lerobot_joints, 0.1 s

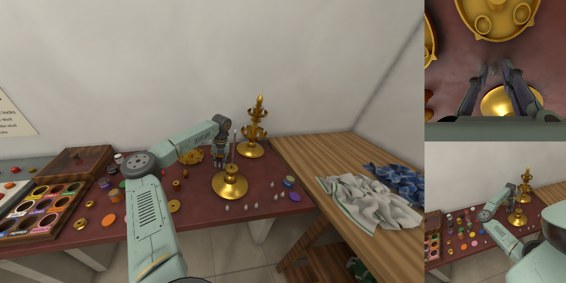R joints -14 92 87 83 89 93 -48, 743 -270 24, 0 0 -100, -37 -93 0, 29. Torso joints 600. Base. Camera 238 -32 566, 76 -29 -58, -36 -93 0
{"j1.pos": -14.1, "j2.pos": 91.7, "j3.pos": 87.3, "j4.pos": 83.4, "j5.pos": 88.5, "j6.pos": 93.0, "j7.pos": -47.7, "grip.pos": 24, "t1.pos": 599.7, "forward.pos": 0.0, "left.pos": 0.0, "turn_left.pos": 0.0}

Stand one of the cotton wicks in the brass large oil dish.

{"j1.pos": -14.1, "j2.pos": 91.7, "j3.pos": 87.2, "j4.pos": 83.4, "j5.pos": 88.5, "j6.pos": 93.0, "j7.pos": -47.7, "grip.pos": 8, "t1.pos": 599.7, "forward.pos": -0.1, "left.pos": 0.2, "turn_left.pos": 0.0}
